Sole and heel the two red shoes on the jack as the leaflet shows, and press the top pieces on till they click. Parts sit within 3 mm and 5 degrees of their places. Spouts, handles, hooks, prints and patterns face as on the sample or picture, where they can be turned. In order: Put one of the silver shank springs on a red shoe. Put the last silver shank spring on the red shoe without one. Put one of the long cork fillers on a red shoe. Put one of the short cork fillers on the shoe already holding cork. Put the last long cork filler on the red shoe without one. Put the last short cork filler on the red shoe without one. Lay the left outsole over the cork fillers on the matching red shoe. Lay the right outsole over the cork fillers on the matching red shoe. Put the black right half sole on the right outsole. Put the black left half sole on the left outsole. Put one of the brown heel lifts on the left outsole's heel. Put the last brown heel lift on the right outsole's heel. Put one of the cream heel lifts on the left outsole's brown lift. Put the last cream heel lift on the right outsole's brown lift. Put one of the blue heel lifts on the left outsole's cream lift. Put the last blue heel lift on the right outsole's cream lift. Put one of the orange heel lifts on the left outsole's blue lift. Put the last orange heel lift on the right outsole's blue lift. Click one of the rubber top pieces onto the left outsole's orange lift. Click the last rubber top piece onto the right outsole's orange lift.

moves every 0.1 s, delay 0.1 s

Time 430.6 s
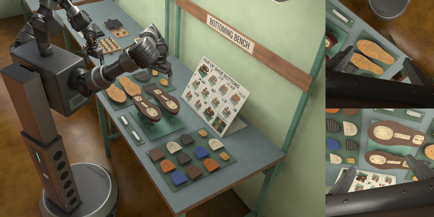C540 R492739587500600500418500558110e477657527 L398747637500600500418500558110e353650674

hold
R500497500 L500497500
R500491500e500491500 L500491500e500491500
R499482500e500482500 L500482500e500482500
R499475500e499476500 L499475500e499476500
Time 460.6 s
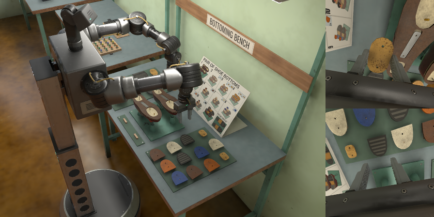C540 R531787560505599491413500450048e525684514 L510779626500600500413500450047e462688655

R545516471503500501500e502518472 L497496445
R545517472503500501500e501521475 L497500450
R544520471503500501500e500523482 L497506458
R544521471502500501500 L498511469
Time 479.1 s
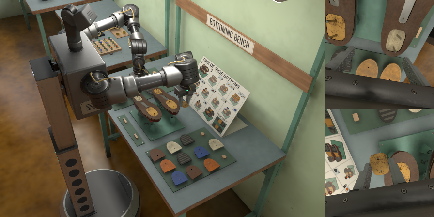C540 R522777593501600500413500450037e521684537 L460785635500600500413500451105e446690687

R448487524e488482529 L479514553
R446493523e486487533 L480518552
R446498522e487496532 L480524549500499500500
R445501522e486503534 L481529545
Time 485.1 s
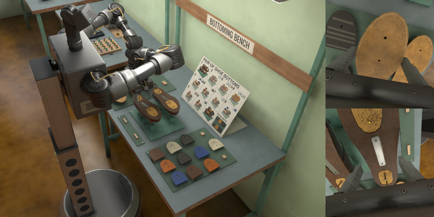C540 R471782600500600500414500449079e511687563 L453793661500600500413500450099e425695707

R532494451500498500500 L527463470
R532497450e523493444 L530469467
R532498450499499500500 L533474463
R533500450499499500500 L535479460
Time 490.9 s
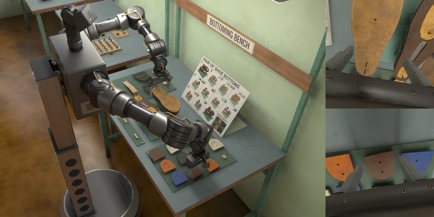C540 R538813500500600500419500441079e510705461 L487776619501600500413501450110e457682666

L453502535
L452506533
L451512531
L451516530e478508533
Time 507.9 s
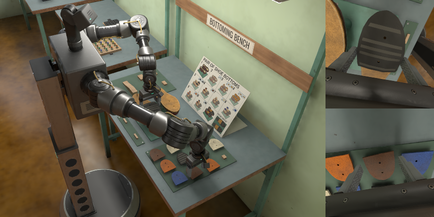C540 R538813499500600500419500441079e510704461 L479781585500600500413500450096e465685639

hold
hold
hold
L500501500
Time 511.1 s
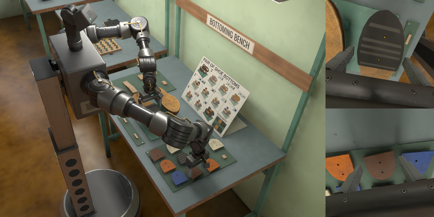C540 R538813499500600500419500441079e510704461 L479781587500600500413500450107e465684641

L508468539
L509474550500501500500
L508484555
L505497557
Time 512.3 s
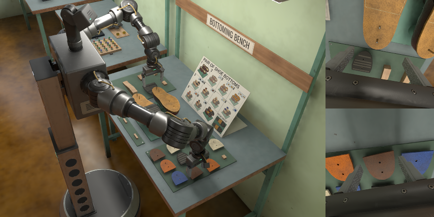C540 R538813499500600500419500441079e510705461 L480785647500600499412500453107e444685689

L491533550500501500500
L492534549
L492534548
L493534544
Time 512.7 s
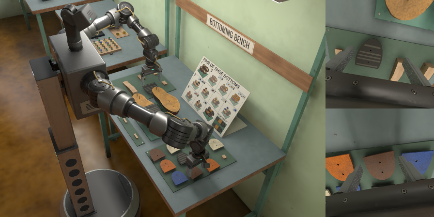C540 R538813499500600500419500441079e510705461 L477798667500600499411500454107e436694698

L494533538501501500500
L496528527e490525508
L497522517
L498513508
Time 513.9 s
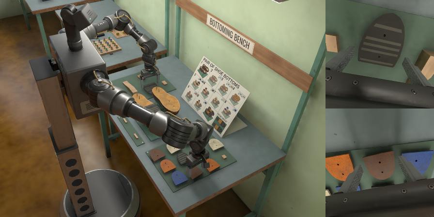C540 R538813499500600500419500441079e510704461 L475816682500600500411500455107e432707701

L500507500
hold
hold
hold
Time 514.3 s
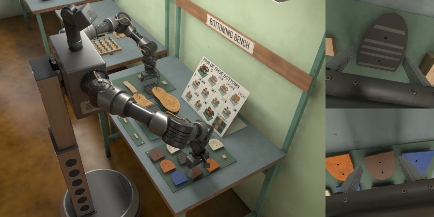C540 R538813499500600500419500441079e510704461 L475818682500600500411500455107e432710701

L500499500500500500489
hold
hold
hold
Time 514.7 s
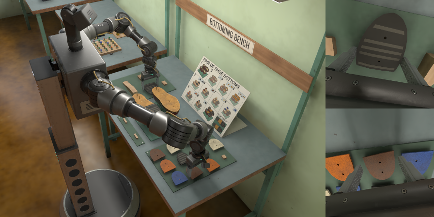C540 R538813499500600500419500441079e510704461 L475818682500600500411500455097e432709701

hold
hold
hold
hold
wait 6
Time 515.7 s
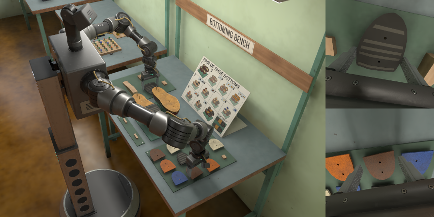C540 R538813499500600500419500441079e510704461 L475818682500600500411500455097e432709701

hold
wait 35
L504495499
L512487497
L523476493
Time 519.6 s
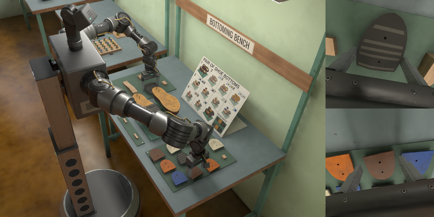C540 R538813500500600500419500441079e510704461 L477816682500600500411500455097e433708701

L532466491500499500500
L537460487
L537459484
L536460479
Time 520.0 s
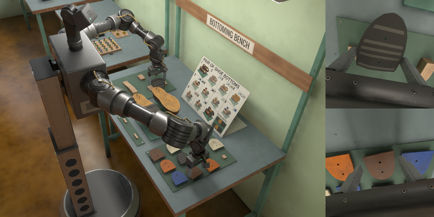C540 R538813499500600500419500441079e510704461 L490802677500600500411500454097e441700694

L534462474500499500500
L531464468
L528466462500499500500
L523471456
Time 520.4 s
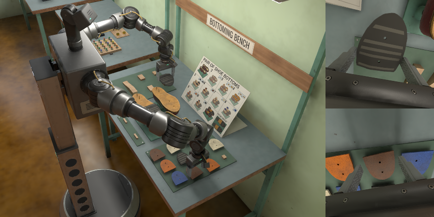C540 R538813500500600500419500441079e510704461 L503787665500600500412500453097e450692682

L517476451500499500500
L511482447
L506486444
L501491442500499500500
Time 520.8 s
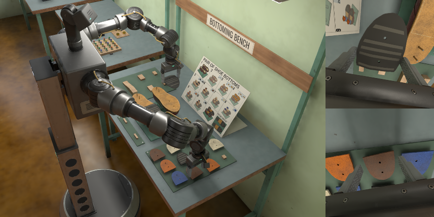C540 R538813499500600500419500441079e510704461 L509779644500600500412500452097e457688669

L498494442
L497497443e511491466
L497498443e511492462
L497500444500499500500e510496461
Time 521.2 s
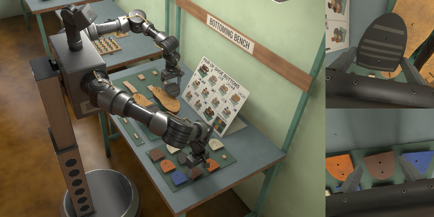C540 R538813499500600500419500441079e510704461 L508777621500600500413500451097e462686655

L497503448e509505463
L497507458
L498510471
L499509484
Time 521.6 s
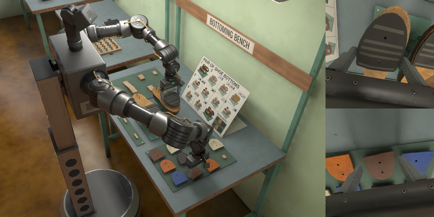C540 R538813499500600500419500441079e510704461 L507780603500600500413500450097e465688642

L500505494
hold
hold
L499500500
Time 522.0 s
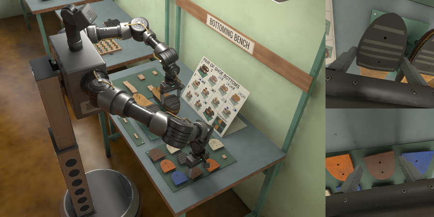C540 R538813499500600500419500441079e510704461 L507781602500600500413500450097e465689640

hold
L499501500
L499502501
L499503501
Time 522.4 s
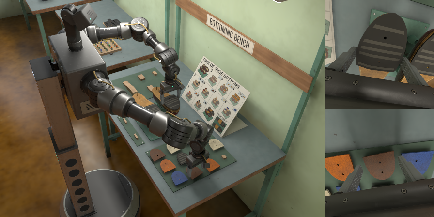C540 R538813499500600500419500441079e510704461 L507781601500600500413500450097e465690641

L500504501
L500504500
L500504500
L500504500
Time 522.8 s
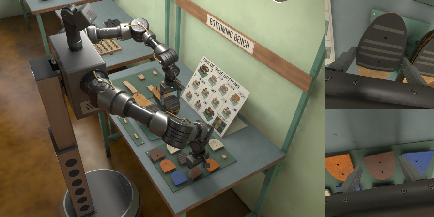C540 R538813499500600500419500441079e510704461 L507783602500600500413500450097e465691640

L500504500
hold
hold
hold
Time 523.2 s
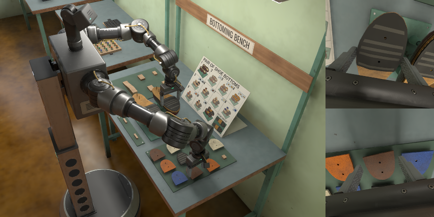C540 R538813499500600500419500441079e510704461 L507784602500600500413500450097e465691640

R500507500 L499501500500500500511
R500513501
R500515501
R501511501
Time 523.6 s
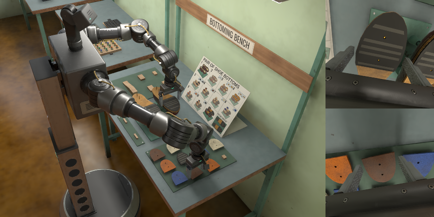C540 R538817500500600500419500441079e511707463 L507784602500600500413500450108e466692640

R500506500
hold
R499500500
L500499500
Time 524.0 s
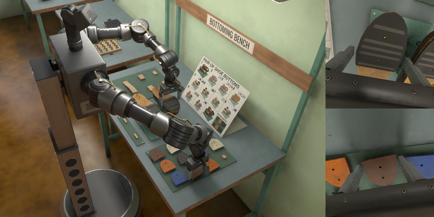C540 R538819500500600500419500441079e511707463 L507784602500600500413500450108e465692640

R500500500
hold
R500500500500500500492
hold
hold
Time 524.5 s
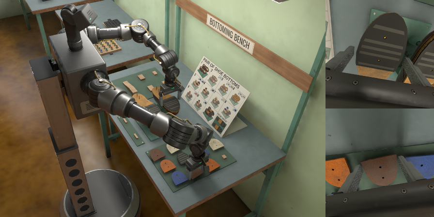C540 R538819500500600500419500441073e511708463 L507784602500600500413500450108e465692640

R500499500500500500497
R499498501 L499499501
R497490508 L494491506
R494480518 L488483513
R490468529 L476486527
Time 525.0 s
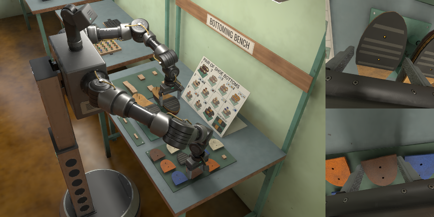C540 R538817501500600500419500441073e511706464 L506782603500600500413500451108e465689644

R486461536500501500500 L465496538
R485459541 L459501545
R485461544e513480521 L458500546
R484464545500501500500 L458497545
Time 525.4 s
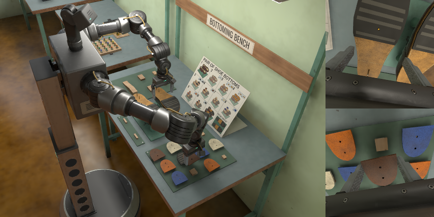C540 R532801516500600500419500442073e514699468 L492780618500600500413500451108e458687666

R483466546 L458494544
R482469547500502501500 L459492544
R482471550 L458491544e466489547
R481474552 L458490545e462487545
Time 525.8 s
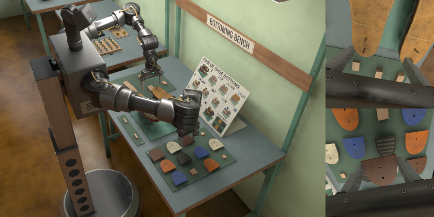C540 R526788534500600500417500444073e520693482 L475777635500600500413500451108e446684686

R481477553500501500500e512483552 L458490545
R481482554500502500500e510479555 L459491545
R480485555e506478560 L459492544
R480489555500501500500e503485560 L461495542
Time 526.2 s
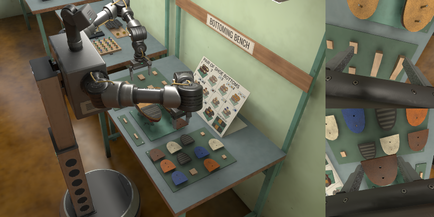C540 R518780556500600500416500445073e524685504 L459774653500600500413500451108e428680703

R480491555500501500500e500492558 L465499538
R480494556500502500500e497495558 L473505528
R480497555 L482509518
R481499556501501501500 L492507509
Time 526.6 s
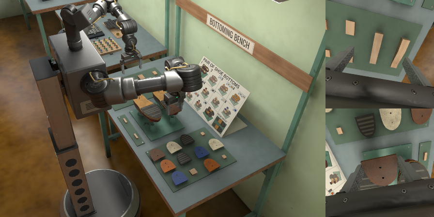C540 R510776578501600499415500447073e523682528 L445774667500600500413500450108e413682713

R481500556501501501500 L498503503
R480501555
R479502555500501500500 L500500499
R479503556500502499500e476502555
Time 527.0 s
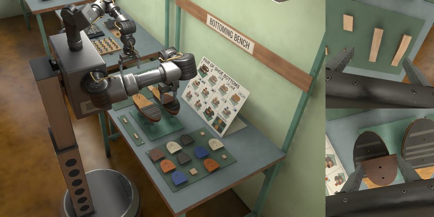C540 R502777601499600500415499448073e517685550 L444776668500600500413500451108e412682713

R480504555
R482506552
R483508546501501500500
R488510535
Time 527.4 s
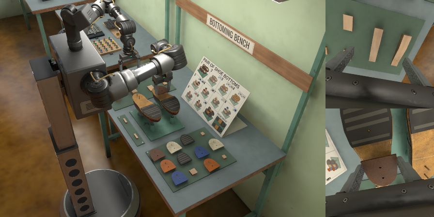C540 R494779623500600499414500450073e506687570 L444776669500600500413500450108e412682713

R492511523
R496508511
hold
hold
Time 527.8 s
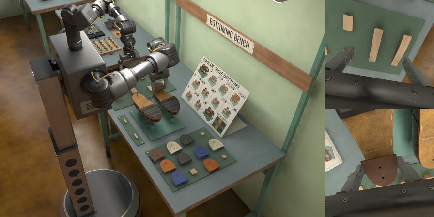C540 R491782631500600500413500450073e502690576 L444776668500600500413500451108e412682713

hold
hold
hold
R500501500
R501502499
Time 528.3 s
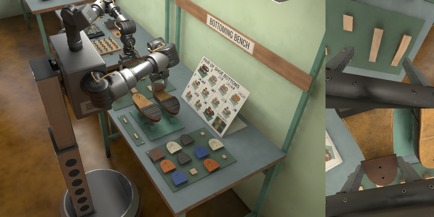C540 R491782631500600500413500450073e502690575 L444776668500600500413500450108e412682713

R501503499
R500504499
R500505500
R500506500
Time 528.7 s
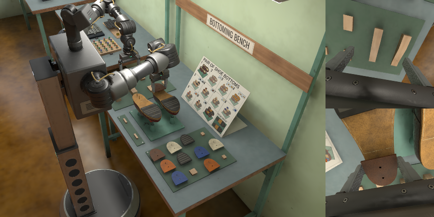C540 R491784631500600500413500450073e502691576 L444776668500600500413500450108e412682713

R500506500
R500505500
R500505500
R500505499
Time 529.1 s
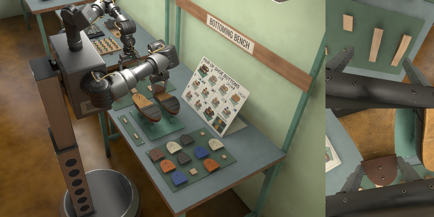C540 R491786631500600500413500450073e502693576 L444776668500600500413500450108e412682713

R500505499
R500505500
R500506500
R500505500
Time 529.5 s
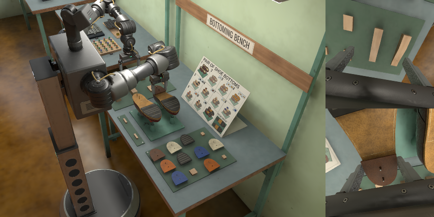C540 R491788631500600500413500450073e502695576 L444776668500600500413500450108e412682713

R500503500
hold
hold
R500500499500500500511
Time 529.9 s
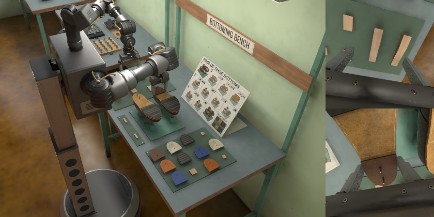C540 R491789631500600500413500450073e502695576 L444776668500600500413500450108e412682713

hold
hold
R500500500
R500498500
R500487500
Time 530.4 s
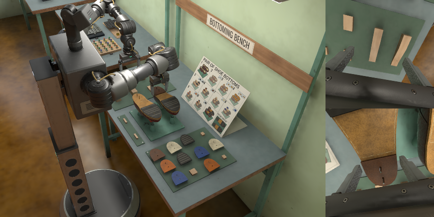C540 R491789631500600500413500450084e502695576 L444776668500600500413500450108e412682713

R500476497
R501474481e513478482
R503477463500499500500e521473469
R505485449e525474460
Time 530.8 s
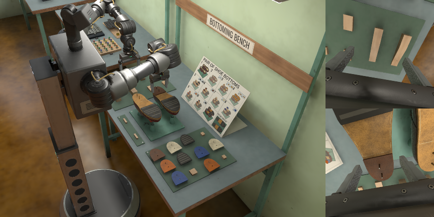C540 R491780624500600500413501450084e506687569 L444776669500600500413500450108e412682713

R506492442e525481456
R506496440
R505498441499499501500
R505499442
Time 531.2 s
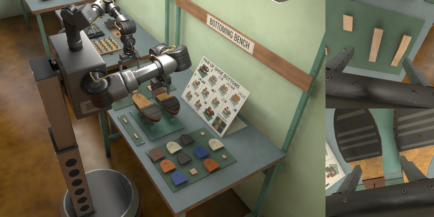C540 R494777601500600500414500449084e516682551 L444776668500600500413500450108e412682713

R505500442499499500500
R504502441500499500500e514498450
R503505441e511500450
R502508442
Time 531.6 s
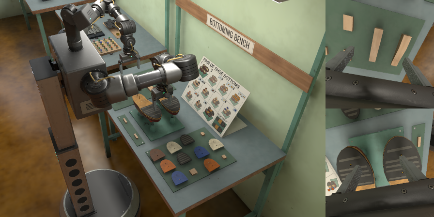C540 R496778578500600501415500448084e523681531 L444776668500600500413500450108e412682713

R501511443499499500500
R499516445
R498520446499499500500
R495526449
